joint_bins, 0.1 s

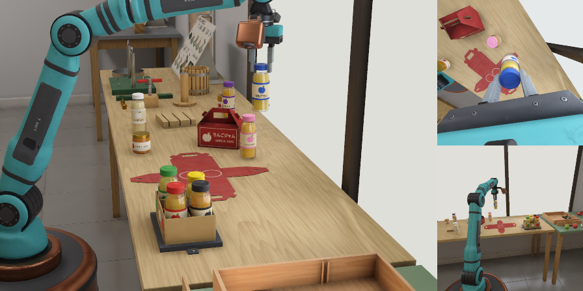R joints -1 18 62 0 99 102, 827 11 297, 0 0 -100, 98 -19 0, 38. Base. Camera 898 -1810 656, -10 95 -31, 99 11 0

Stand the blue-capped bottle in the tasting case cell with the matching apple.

134 125 132 128 127 125 65 128 128 128
